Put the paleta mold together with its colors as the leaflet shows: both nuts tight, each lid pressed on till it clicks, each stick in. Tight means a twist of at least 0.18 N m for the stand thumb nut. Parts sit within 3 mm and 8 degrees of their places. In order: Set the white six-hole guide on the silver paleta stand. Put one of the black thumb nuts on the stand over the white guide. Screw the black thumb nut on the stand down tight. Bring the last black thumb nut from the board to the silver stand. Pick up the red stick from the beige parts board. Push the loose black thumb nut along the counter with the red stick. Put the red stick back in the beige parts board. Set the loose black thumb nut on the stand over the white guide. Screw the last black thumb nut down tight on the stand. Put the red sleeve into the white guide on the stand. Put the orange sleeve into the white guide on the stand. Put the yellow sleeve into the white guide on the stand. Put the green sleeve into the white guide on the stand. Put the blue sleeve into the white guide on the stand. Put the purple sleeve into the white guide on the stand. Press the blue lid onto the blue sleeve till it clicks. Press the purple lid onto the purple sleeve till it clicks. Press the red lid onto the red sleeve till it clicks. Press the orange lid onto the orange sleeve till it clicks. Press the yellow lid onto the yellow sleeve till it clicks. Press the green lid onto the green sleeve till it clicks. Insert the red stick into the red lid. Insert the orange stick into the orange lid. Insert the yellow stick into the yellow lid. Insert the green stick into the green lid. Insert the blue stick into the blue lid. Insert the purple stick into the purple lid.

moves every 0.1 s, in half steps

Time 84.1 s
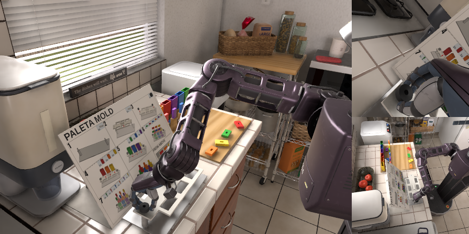C529 R484640382500600500403500526023t513519605i520557606m505552606r492534556l482533550e532564431

R502500499500502500500t502523493i499488496m500492495r500500497l500500498
R501500496500516500500t502521494l501500498
R499500496500528500500t502522493i498487496m499491496l501501498e492498473
R499498496500522500500t503523492r500500498l501501498
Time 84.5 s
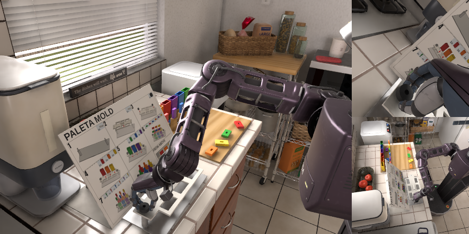C529 R484640382501600500407501537018t510522604i520555605m505551604r492534553l482533548e531565429

Rt505526491i497487496m499490496r500500498
Rt507529489i498485495m500489495r500500498l500500498
Rt508531487i498484494m500488494r500500498l500500498
Rr500500498
